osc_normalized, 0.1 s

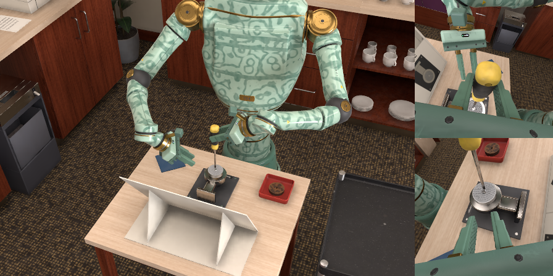R 437 -155 138, -22 66 -71, 95 31 -1, 24. L 421 -65 258, -15 -83 -54, -99 16 2, 32. Base. Camera 1627 203 1342, -73 -18 -66, -22 97 -2

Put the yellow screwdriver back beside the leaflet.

[0.000, 0.000, 0.000, 0.000, 0.000, 0.000, 0.56, 0.012, 0.019, 0.044, 0.010, -0.013, -0.012, 0.99, 0.000, 0.000, 0.000]
